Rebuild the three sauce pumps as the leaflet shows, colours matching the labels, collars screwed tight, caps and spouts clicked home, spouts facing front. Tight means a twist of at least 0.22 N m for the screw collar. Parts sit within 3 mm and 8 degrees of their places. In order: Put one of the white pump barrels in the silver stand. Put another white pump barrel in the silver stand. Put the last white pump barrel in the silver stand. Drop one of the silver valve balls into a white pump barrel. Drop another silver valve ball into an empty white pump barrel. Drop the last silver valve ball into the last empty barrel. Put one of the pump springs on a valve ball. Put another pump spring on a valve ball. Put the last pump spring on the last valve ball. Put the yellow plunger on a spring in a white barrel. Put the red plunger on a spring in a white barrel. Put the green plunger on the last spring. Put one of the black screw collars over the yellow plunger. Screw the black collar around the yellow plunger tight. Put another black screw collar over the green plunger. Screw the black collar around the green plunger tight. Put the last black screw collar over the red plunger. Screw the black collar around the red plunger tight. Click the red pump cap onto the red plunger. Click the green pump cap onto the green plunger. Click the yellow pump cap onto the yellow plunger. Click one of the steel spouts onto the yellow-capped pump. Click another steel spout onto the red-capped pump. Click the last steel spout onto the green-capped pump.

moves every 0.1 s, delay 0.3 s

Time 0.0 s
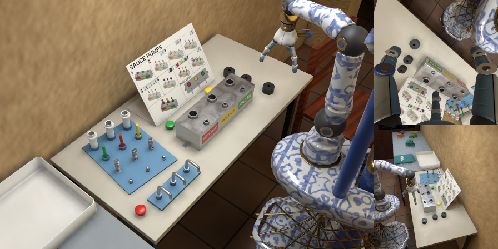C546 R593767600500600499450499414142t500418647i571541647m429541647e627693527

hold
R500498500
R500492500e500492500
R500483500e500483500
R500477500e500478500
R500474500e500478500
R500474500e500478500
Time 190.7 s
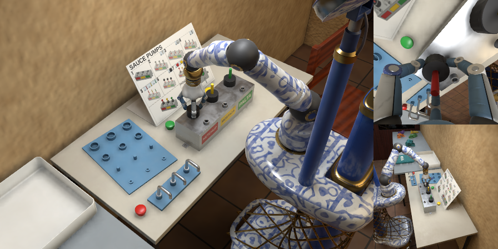C546 R503804565500600501577501436049t500467646i529515646m473515646e538695507

hold
Rt500508498i490495497m508495497
Rt500499500i499500500m501500500
R500501498499498500500i501500500m499500500
R500501498499496500500t500499500i501501500m499501500
R499501499500487500500t500499500i501501500m498501500
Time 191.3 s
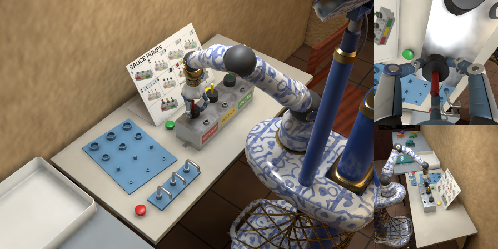C546 R503804565500600501561501421051t500466646i530515646m472515646e537696506

R499501499500476500500t500498500i502501500m498502500
R500500500500460500500t500495500i505503500m495504500
R500499500500447500500t500494500i505504500m495504500
R500499500500440500500t500497500i503503500
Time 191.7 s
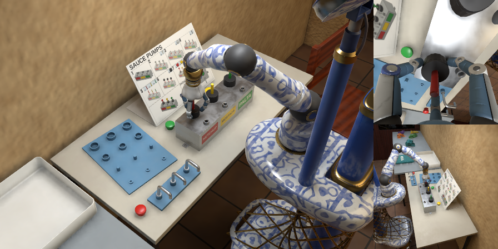C546 R503804564500600500575500434056t500463646i532517646m470516646e538695508

R500499500500439500500
R500499501500439501500m499501501
R500499500500439501500
R500499500500439500500
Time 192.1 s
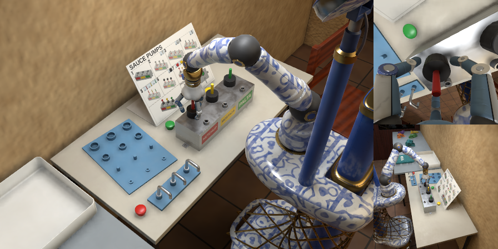C546 R503804564501600500600499509066t500458646i536520646m465520646e542690515

R500499500500439500500
R500500501500439500500
R500500501500439500500
R500500500500439500500
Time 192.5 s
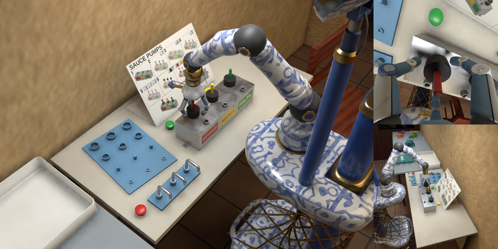C546 R503804564500600500556500583066t500459646i536520646m465521647e546687522

R500499500500439500500
R500499500500439500500
R500499501500439500500
R500500501500439500500
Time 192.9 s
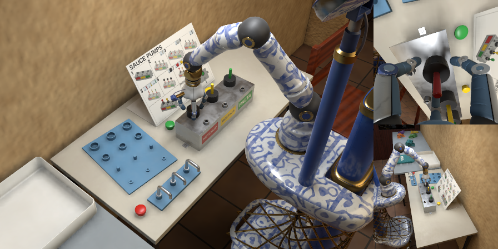C546 R503804564500600500472500596066t500459646i536520646m465521647e550685529

R500500500500439500500e505499512
R500500500500439500500
R500500500500439499500
R500500501501440499500
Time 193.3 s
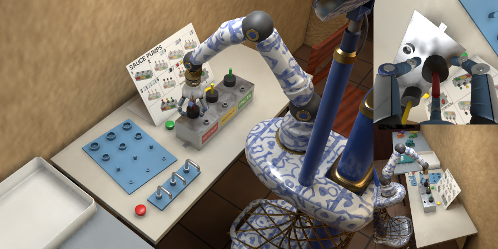C546 R503804565500600500408500539066t500459646i536520646m465521647e553684535

R500500500500439500500
R501500500500439500500
R501500500500439500500
R500500500500439500500
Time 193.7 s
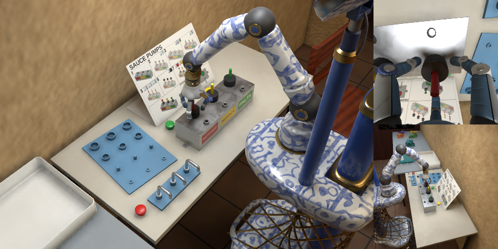C546 R502804564500600500412500453066t500459646i536520646m465521647e556684541

R500499500500440500500
R500499501501440500500
R500500500501439500500
R500500500500439500500
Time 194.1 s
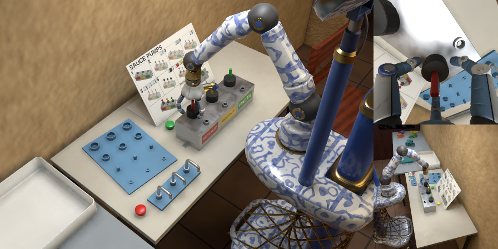C546 R503804564500600500480500402066t500459646i536520646m465521647e559685547

R500500500500439499500
R500500501500439499500
R500500500500444500500
R500500500500463500500
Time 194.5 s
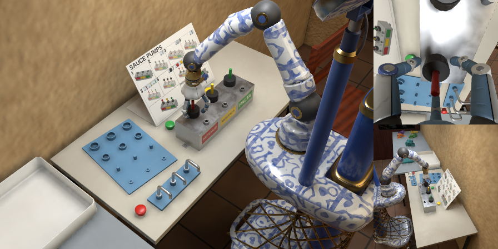C546 R503804564500600500563500423066t500459646i536520646m465521647e562686554

hold
R500500500500498500500
hold
Rt500502501i498499501m503498500
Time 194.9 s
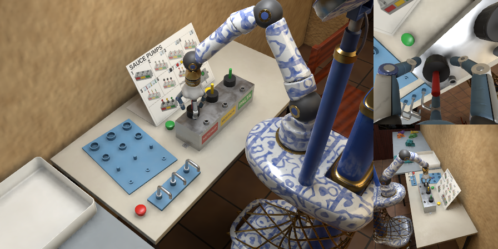C546 R502804564500600500594500466066t500459646i536520646m465521647e564688558

Rt500504501i496498501m504497500
R500500500500501500500t500505500i496498500m505497500
Rt500506500i495497500m505497500
R500500500500502500500t500506500i495497500m505497500
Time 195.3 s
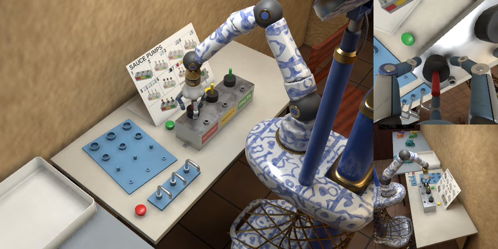C546 R503804564500600500594500466063t500460647i535520647m467519647e564688559

R500499500500502500500t500505500i495498500m505497500
R500499500500503500500t500506500i499500500m500500499
R500500500500503500500t500504499i495497498m505497498
R500500500500505500500t500509497i487493495m513492495
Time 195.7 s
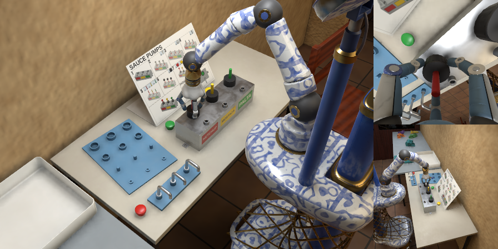C546 R503804564500600500593500464052t500467647i530517647m470517647e564688558

R500500500500509500500t500514494i479489492m520488492
R500500500500516501500t500516494i479489491m521488491
R500499500500528501500i479489492m520488492e496495488
R500499499500540500500t500514495
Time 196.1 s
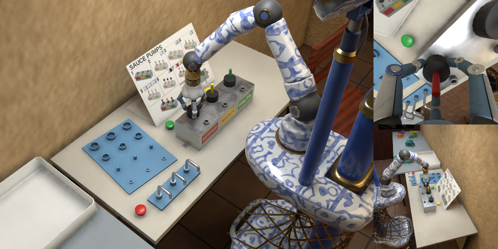C546 R503804564500600500590500457050t500469647i530516646m472517646e564688558

R500499499500549500500
R500499499500555500500i479490492
R500499499500558500500
R500499499500558501500
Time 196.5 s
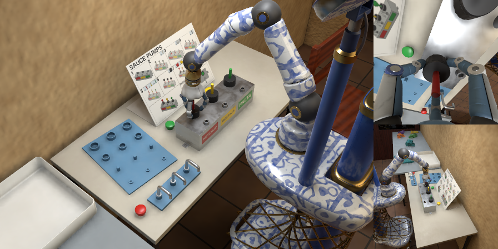C546 R503804565500600500556500417049t500469646i530516646m472516646e561686553

R500499499500559501500
R500499499499559500500
R500499498499558500500
R499499498500558500500
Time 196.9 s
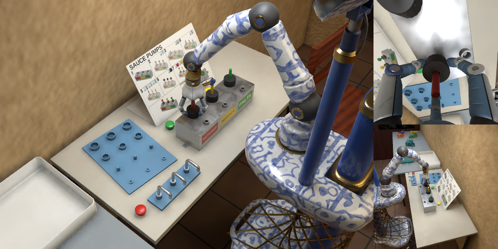C546 R503804565500600500475500403049t500468646i530515646m472516646e559685547

R499500498500558500500i479492492m520490492
R499500499500558500500
R499499499500558501500
R499500498500558501500
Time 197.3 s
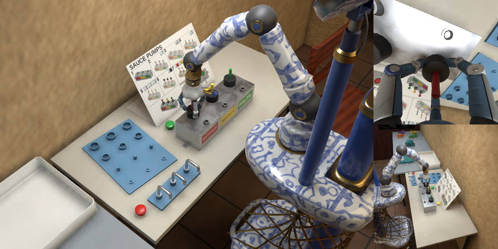C546 R503805565500600500411500454049t500467646i529515646m472515646e556684541

R499500498500558500500e491501483
R499500498499559500500
R499500498500559500500
R499500499500558501500
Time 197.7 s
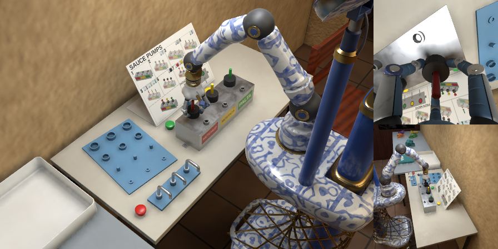C546 R503805565500600500407500536049t500468646i528516646m471515646e553684535

R499500499500559501500
R499500499500559500500
R499500499499558500500
R500500499500559500500
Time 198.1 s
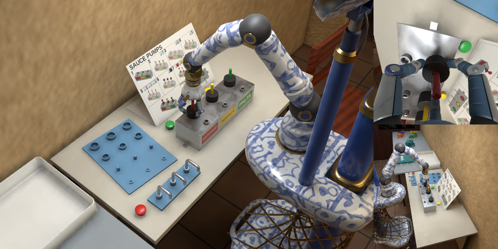C546 R503805565500600500465500594049t500468646i528517646m470515646e550685529

R500500499500559500500t500515495i481489493m522491492
R500500499500559500500e490506481
R500500499500558500500
R500501499500558500500t500514495m521489491
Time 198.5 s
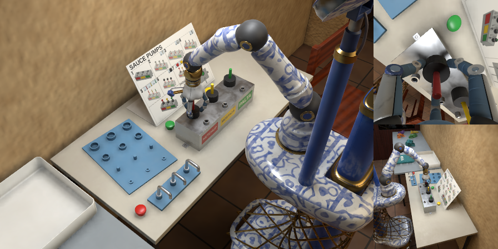C546 R503805565500600500547500588049t500469646i529517646m471517646e546687523

R501501499500558500500
R501501499500558500500
R501501499499559500500i478491492m519488492
R501501498499559500500
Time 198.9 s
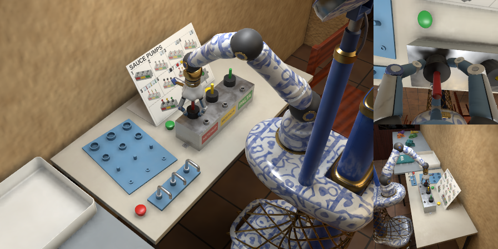C546 R502805565500600500597500524049t500469646i530516647m473518646e542690516

R501501498499558499500
R501501498499554499500
R501501498500534500500
R501501498500514500500i477493492m519490493
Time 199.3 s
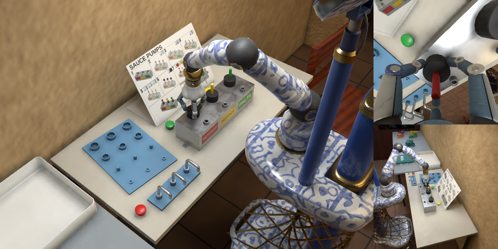C546 R502805565500600500582500442049t500468646i530515646m473516646e538694509

hold
hold
R501501497499498500500t500512496i483494494m514492495
Rt500504499i494498499m505497499
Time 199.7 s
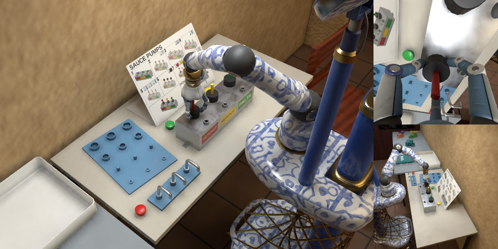C546 R502805565500600501560501420049t500468646i530516646m473516646e537696506

R501501497499497500500t500499500i501500500m500501500
R500501498500495499500t500499500i501501500m499501500
R500501498500486499500t500499500i501502500m498502500e500500501
R501501499500475500500t500499500i501502500m498502500
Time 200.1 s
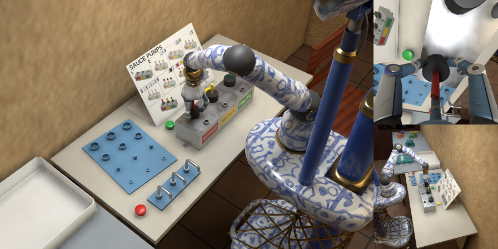C546 R503805565500600500561500421051t500466647i531515647m472516646e537696507

R501500500499459500500t500495500i504503500m495503500
R501500500500446500500t500494500i505504500m495503500
R500499500500440500500i503503500m495503500
R500499500500439501500t500498500i501501500
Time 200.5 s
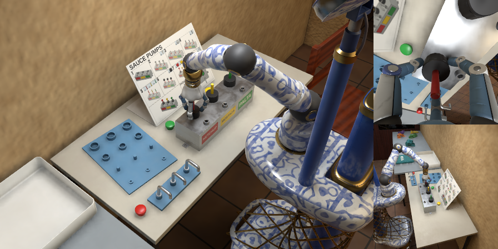C546 R503805564500600500584500446057t500463647i533518647m469518646e538694509

R500499501500438501500i499500500
R500499501500439500500
R500499500500440500500
R500500500500439500500
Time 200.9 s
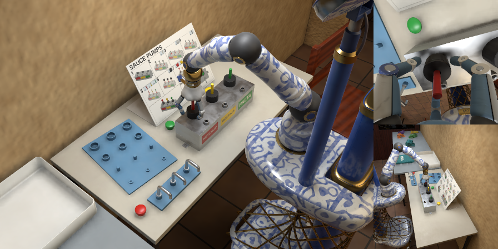C546 R503805564500600500595500531066t500459647i536520647m465521646e543689517

R501500500500439500500
R500499501500439500500
R500499501500439500500
R500500500500439500500
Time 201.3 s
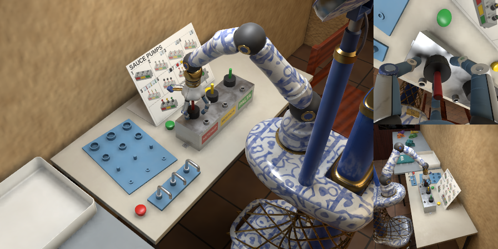C546 R503805564500600500537500593066t500459647i536520647m465521646e547686524

R500500500500439500500
R500500500500439500500e506498512
R500499501500439500500
R500499500500439500500
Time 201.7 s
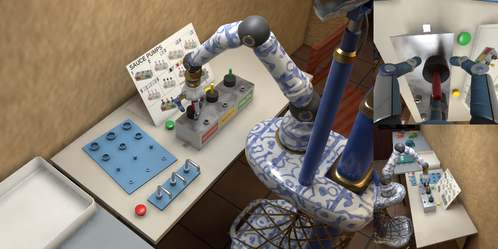C546 R503805564500600500451500587066t500459647i536520647m465521646e550685531

R500499500500440500500
R500500500500439500500
R500500501500439500500
R500500501500439499500
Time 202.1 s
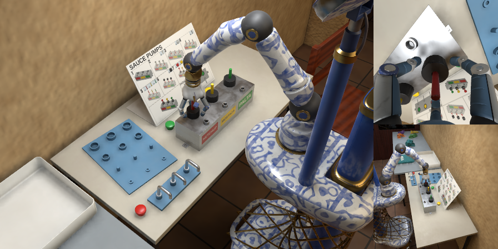C546 R503805564500600500402500518066t500459647i536520647m465521646e553684536

R500500500501439499500
R500500500501440500500
R500500500500439500500
R500499500500439500500
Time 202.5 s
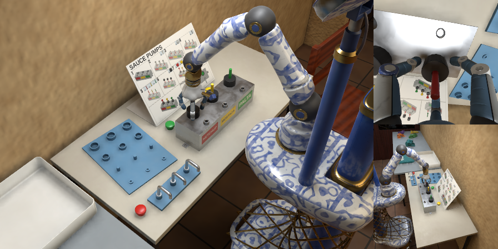C546 R503805564500600500424500435066t500459647i536520647m465521646e556684543

R500499500500439500500
R501500500500440499500
R501500500500440499500
R500500501500439500500
